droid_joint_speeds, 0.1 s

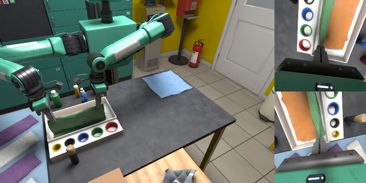R joints 115 79 -108 111 -80 84 -58, 512 -435 124, 13 14 -98, 99 -1 13, 2. L joints 114 -11 -106 81 -69 66 -4, 513 -232 124, 13 -14 -98, -99 0 -13, 2. Torso joints 502. Base. Camera 1124 -344 667, -70 37 -61, 46 89 1

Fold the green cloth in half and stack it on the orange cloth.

[-0.05, 0.28, 0.00, 0.31, -0.20, -0.19, 0.03, 1.00, 0.10, -0.05, -0.10, 0.28, -0.21, -0.19, 0.36, 1.00, 0.001, 0.000, 0.000, 0.00]
